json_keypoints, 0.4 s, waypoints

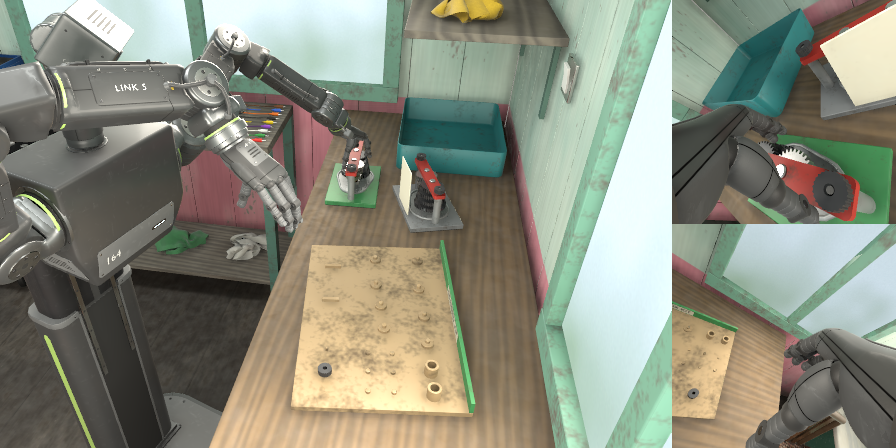R 423 7 417, 0 0 -100, 100 0 0, 81, tips 13 -10 103, 18 89 104, 3 90 105, -11 90 102, -24 88 86. L 241 711 125, 0 0 -100, -37 -93 0, 79, tips 12 6 104, 20 -86 105, 5 -85 105, -8 -34 56, -18 -33 50. Base. Camera 836 -567 883, -38 73 -57, 89 46 0
{"right": {"points": [423.5, 6.9, 536.8, 373.0, 6.7, 416.9, 473.6, 6.7, 416.7], "thumb": [12.5, -10.4, 103.3], "index": [17.8, 89.0, 104.3], "middle": [3.3, 89.6, 105.3], "ring": [-10.6, 89.9, 102.2], "little": [-23.7, 87.8, 85.8]}, "left": {"points": [241.0, 710.1, 245.1, 222.7, 664.9, 124.9, 259.5, 756.3, 125.3], "thumb": [11.6, 5.7, 104.5], "index": [20.0, -85.8, 105.5], "middle": [4.9, -85.1, 105.3], "ring": [-8.4, -34.0, 55.7], "little": [-18.0, -33.1, 50.3]}, "base": [0.0, 0.0, 0.000]}

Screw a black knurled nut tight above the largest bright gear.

{"right": {"points": [424.1, 7.4, 536.5, 373.6, 7.3, 416.6, 474.2, 7.3, 416.4]}, "left": {"points": [256.2, 685.6, 243.4, 237.5, 639.8, 123.4, 274.5, 731.6, 123.4], "thumb": [12.2, 6.9, 104.4], "index": [20.4, -85.7, 105.8], "middle": [4.9, -85.3, 105.3], "ring": [-8.4, -33.9, 54.7], "little": [-17.6, -32.3, 49.4]}, "base": [-0.3, -0.3, 0.000]}
